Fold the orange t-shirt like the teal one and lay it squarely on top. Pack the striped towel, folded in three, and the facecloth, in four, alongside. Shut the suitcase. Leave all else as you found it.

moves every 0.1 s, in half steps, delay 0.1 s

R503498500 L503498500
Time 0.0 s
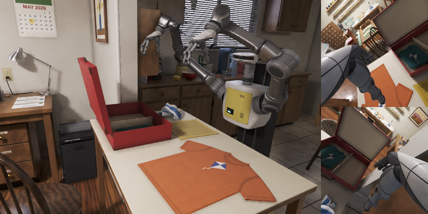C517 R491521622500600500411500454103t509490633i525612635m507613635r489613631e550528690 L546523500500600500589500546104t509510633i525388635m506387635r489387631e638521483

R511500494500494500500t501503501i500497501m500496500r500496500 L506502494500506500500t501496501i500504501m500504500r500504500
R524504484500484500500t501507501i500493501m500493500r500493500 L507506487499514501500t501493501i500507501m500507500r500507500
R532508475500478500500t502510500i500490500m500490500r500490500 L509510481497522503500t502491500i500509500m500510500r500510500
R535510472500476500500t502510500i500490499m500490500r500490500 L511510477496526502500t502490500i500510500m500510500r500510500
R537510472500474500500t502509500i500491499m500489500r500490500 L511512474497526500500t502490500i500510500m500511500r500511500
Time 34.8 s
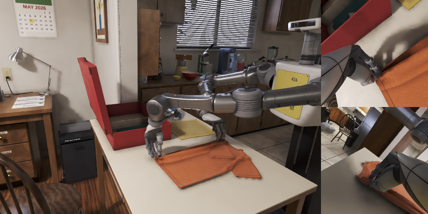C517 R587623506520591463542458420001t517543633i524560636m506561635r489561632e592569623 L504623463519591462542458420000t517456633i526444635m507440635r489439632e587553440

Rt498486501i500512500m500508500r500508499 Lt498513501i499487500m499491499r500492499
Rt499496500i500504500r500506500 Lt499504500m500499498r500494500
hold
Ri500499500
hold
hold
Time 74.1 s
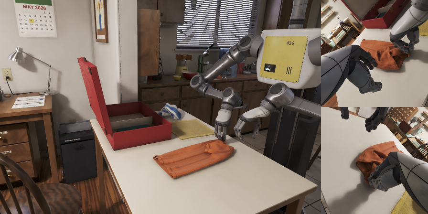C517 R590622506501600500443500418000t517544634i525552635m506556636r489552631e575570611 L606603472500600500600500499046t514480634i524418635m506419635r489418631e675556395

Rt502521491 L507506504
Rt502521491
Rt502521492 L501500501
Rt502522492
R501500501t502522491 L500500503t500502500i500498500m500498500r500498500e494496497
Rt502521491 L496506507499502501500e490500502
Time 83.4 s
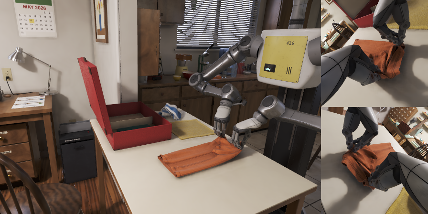C517 R588616506501600500443500418000t518545634i525552635m506556636r489552631e572567610 L601616477500600500600500493000t517460635i526446636m506444634r489448631e673562400

R497488500t502521491 L504488484500496500500t504466485
R497490500t502521491 L504490487t504466485
R500492500t502521491 L504492493t504466484
Rt502521491 L503496497t504466484
Rt502521491 Lt504466484
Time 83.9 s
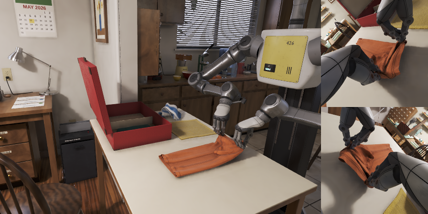C517 R587614506501600500443500418000t518545634i525552635m506556636r489552631e571566610 L602614473500600500600500495000t517459635i526445636m506444634r489448631e675559397

Rt502521491 Lt504466484
Rt502521491 Lt504466484
Rt502521491 Lt504466484
Rt502521491 Lt504466484
Rt502521491 Lt504466484
Rt502521491 Lt504466484
Rt502521491 Lt504466485
Rt502521491 Lt504466485
Rt502521491 Lt504466485
Rt502521491 Lt504466484
Rt502521491 Lt504466484m500507497
Rt502521491 Lt504466484
Rt502521491 Lt504466484
Rt502521491 Lt504466484
Rt502521491 Lt504466484
Rt502521491 Lt504466484
Rt502521491 Lt504466484
Rt502521491 Lt504466484
Rt502521491 Lt504466484
Rt502521491 Lt504466484
Rt502521491 Lt504466484
Rt502521491 Lt504466484
Rt502521491 Lt504466484
Rt502521491 Lt504466484
Rt502521491 Lt504466484
Rt502521491 Lt504466484
Rt502521491 Lt504466484
Rt502521491 Lt504466484
R497492500t502521491 L499492499t504466484
R490480496t502521492 L493480496500500497500t504466484
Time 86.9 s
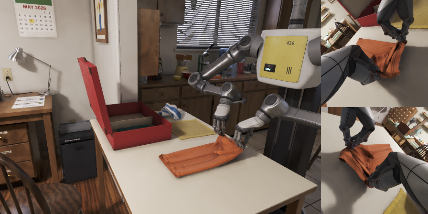C517 R587614506501600500443500418000t518545634i525552635m506556636r489552631e571566610 L602614473500600500600500495000t517459635i526445636m506445634r489448631e675559397

R483468492t502521492 L486470492t504466484
R478464488501500499500t502521491 L480464489t504466484
R476462488503500497500t502521491 L477462489501500499500t504466484
R474460487503500497500t502521491 L476460488503500497500t504466484
R471458487t502521491e466462484 L473460485501500496500t504466484
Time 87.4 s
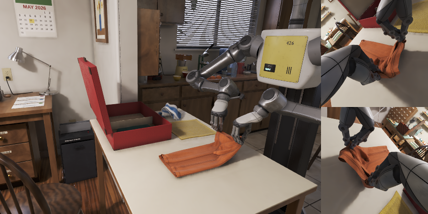C517 R583607504502600501443502418000t518545634i525552635m506557636r489552631e566561607 L598607471502600501600499495000t517459635i526445636m506445634r489449631e671554395

R468458484500500497500t502521491 L468460484501500496500t504466484
R464460483501500496500t502521491 L466462484t504466484e469456487
R461462480503500497500t502521491 L464464483501500499500t504466484
R460464478503500497500t502521491 L461466480503500497500t504466484
R457468478501500496500t502521491 L460470478503500494500t504466484
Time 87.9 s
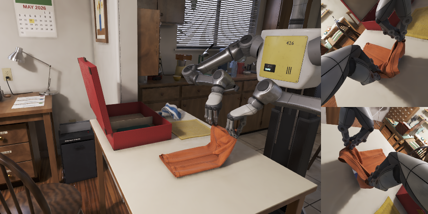C517 R573596499505600503443505418000t518545634i525552635m506557636r489552631e557551603 L589597467505600502600495495000t517459635i526445636m506445634r489449631e664543391

R453472477503500494500t502521491 L456470477503500494500t504466484
R448474476503500494500t502521491 L451474476503500494500t504466484
R446474473503500494500t502521492 L447474475501500496500t504466484
R446476473503500494500t502521492 L448476473503498494500t504466484
R444480472501500496500t502521491 L447478472504498496500t504466484
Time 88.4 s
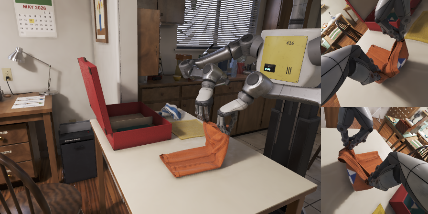C517 R560589492510599505444510418000t518545634i525552635m506557636r489552631e551542598 L576590460510599505599490495000t517459635i526445636m506445634r489449631e656533390

R444484472501500496500t502521491e482468472 L447484472504500496500t504466484e469468504
R446486473503500494500t502521491 L447488475501500496500t504466484
R447490475503500494500t502521491 L448492476501500496500t504466484
R450498474503502494500t502521491 L451498476503500494500t504466484
R454504476503502494500t502521491 L456502477504500496500t504466484
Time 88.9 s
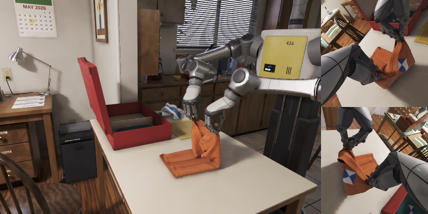C517 R545586485516598508445516418000t518545634i526552635m506557636r489552631e547534591 L562587453516598508599485495000t517459635i526445636m506445634r489449631e648526391

R456508477501500496500t502521491 L458508477504500496500t504466484
R457512478501500496500t502521491 L460514478503500494500t504466484
R461516480504500496500t502521491 L463516481503500494500t504466484
R463518481503500497500t502521491 L464516483501500496500t504466484
R467518482501500496500t502521491 L468518484501500496500t504466484
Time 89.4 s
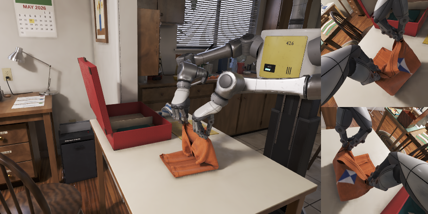C517 R533589479522597511445522419000t518545634i526552635m506557636r489552631e545533583 L550590447522597511598479494000t517459635i526445636m506445634r489449631e641525395

R469518487501500496500t502521492 L473518485t504466484
R477514489t502521492 L480514489501500499500t504466484
Rt502521491 L490506493t504466484
Rt502521491 Lt504466484
Rt502521491 L503496503t504466484
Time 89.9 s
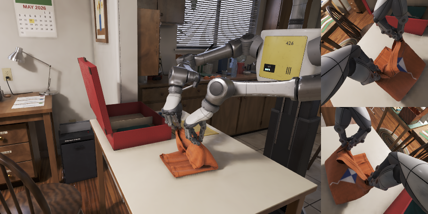C517 R526593475525596513446524419000t518545635i526552635m506557636r489552631e546533577 L543594443525596513597476494000t517459635i526445636m506445634r489449631e636526399

Rt502521491 Lt504466484
Rt502521491 Lt504466484
Rt502521491 Lt504466484
Rt502521491 Lt504466484
Rt502521491 Lt504466484
R501498501t502521491 Lt504466484
Rt502521491 Lt504466484
Rt502521492 Lt504466484
Rt502521492 Lt504466484
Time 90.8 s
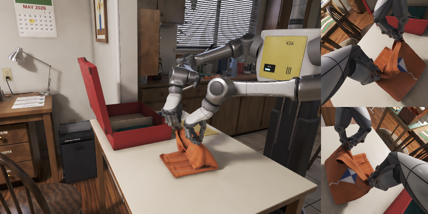C517 R526593475524596512446524419000t518545635i526552635m506557636r489552631e546533577 L543594444524596513597476494000t517459635i526445636m506445634r489449631e636526399

Rt502521491 Lt504466484
Rt502521491e497498492 Lt504466484e493496502
Rt502521491i496488495e496500493 Lt504466484e493500502
R501496501t502521491e496508493 L501496501t504466484e494508500
Rt502521491e497512494 Lt504466484e494512500
Rt502521491e494514494 L503496500t504466484e496514499
Rt502521491e494514494 Lt504466484e496514499
